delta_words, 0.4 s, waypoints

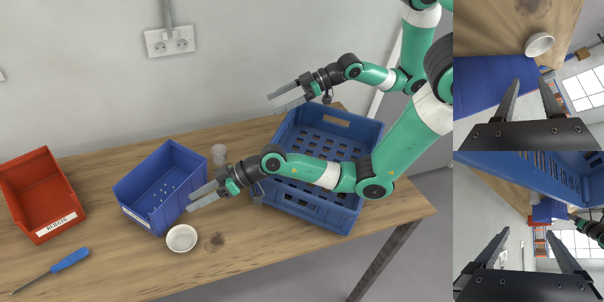R 146 627 813, -88 44 -16, 11 -13 -99, 80. L -92 716 510, -83 54 -14, -3 -29 -96, 40. Base. Camera 825, 0 72 70, 100 0 0

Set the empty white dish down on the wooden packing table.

done
